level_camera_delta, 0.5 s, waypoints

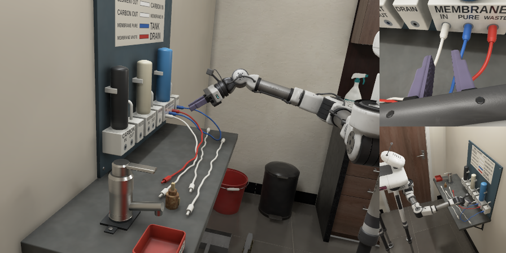R 32 320 1232, -82 56 -8, -10 0 100, 25. Camera 466, 2 31 95, 100 -7 0

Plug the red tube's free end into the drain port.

R466498304501446500500
